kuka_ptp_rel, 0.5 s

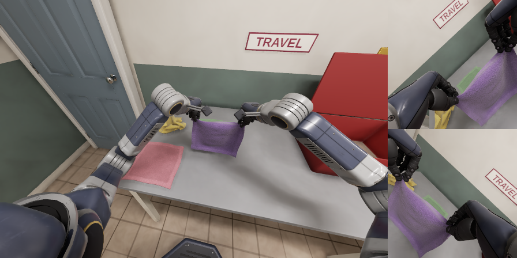R joints 38 80 -67 104 49 -77 43, 563 -97 1054, 25 7 -97, 93 26 26, 0, tips 16 39 125, 22 53 126, 2 49 125, -12 47 122, -28 49 110. L joints 25 63 -47 105 31 -93 30, 561 98 1054, 25 -5 -97, -94 21 -26, 0, tips 15 -39 125, 22 -53 126, 4 -54 126, -13 -47 122, -28 -49 109. Torso joints 538. Base. Head 12 43. Camera 116 16 1405, 72 15 -68, 20 -98 0

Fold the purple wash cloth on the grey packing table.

R: PTP_REL {A1 -1.46, A2 -2.05, A3 -1.57, A4 -4.91, A5 -2.16, A6 3.95, A7 -2.42}
L: PTP_REL {A1 0.42, A2 -1.52, A3 -2.18, A4 -4.73, A5 -1.18, A6 5.90, A7 -1.60}
